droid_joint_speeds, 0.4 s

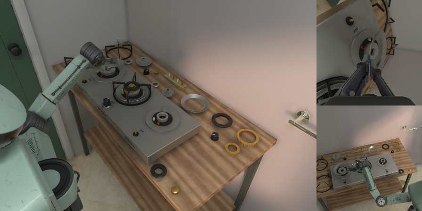R joints -89 84 60 86 -51 -85 -129, 679 568 153, 42 56 -71, 43 57 70, 1. Torso joints 609. Base. Camera 219 -454 840, 47 59 -65, 79 -61 1

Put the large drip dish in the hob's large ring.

[0.00, -0.03, 0.01, 0.00, 0.02, 0.02, 0.01, 1.00, 0.000, 0.000, 0.000, 0.000]
